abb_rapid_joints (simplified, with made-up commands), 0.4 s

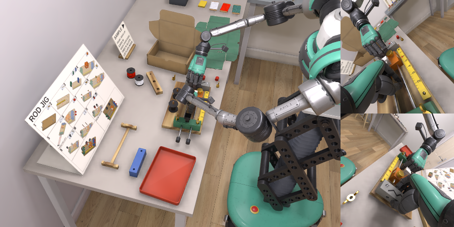R joints 46 35 -63 66 101 -58 -86, 493 -122 47, 9 10 -99, -5 99 10, 26, tips 16 25 124, 22 66 126, 4 66 125, -12 66 121, -28 62 109. L joints 50 24 -70 63 91 -55 -66, 486 40 34, 0 0 -100, -4 100 0, 0, tips 16 -39 124, 17 -50 125, 7 -44 68, -10 -41 61, -22 -40 55. Torso joints 378. Base. Camera 315 1056 1157, 17 -64 -75, -96 -27 1
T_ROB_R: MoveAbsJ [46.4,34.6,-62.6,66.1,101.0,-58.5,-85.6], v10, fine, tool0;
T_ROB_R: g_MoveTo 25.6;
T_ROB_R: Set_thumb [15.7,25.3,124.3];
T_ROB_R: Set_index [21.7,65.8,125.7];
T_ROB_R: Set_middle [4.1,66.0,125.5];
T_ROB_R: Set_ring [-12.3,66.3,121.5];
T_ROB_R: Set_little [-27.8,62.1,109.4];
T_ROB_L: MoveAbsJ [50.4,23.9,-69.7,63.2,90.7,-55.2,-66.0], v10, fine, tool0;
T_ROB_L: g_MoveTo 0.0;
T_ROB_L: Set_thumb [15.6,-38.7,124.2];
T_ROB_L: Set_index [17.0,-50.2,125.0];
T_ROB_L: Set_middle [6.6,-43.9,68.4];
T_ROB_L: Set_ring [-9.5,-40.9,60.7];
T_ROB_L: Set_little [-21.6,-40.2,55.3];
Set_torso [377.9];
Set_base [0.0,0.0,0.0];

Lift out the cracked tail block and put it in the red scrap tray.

T_ROB_R: MoveAbsJ [46.8,35.6,-62.4,68.2,100.7,-58.9,-83.8], v30, fine, tool0;
T_ROB_R: g_MoveTo 10.6;
T_ROB_R: Set_thumb [16.9,50.8,115.8];
T_ROB_R: Set_index [20.6,50.3,120.8];
T_ROB_R: Set_middle [4.1,58.1,122.5];
T_ROB_R: Set_ring [-11.9,61.7,119.9];
T_ROB_R: Set_little [-27.8,62.0,109.4];
T_ROB_L: MoveAbsJ [49.9,23.6,-69.7,62.5,90.9,-54.8,-66.8], v10, fine, tool0;
T_ROB_L: Set_thumb [15.3,-43.6,122.8];
T_ROB_L: Set_index [17.6,-46.1,123.5];
T_ROB_L: Set_middle [6.6,-43.9,68.7];
T_ROB_L: Set_ring [-9.6,-41.0,60.4];
T_ROB_L: Set_little [-21.2,-39.7,55.7];
Set_base [0.1,-0.1,0.0];
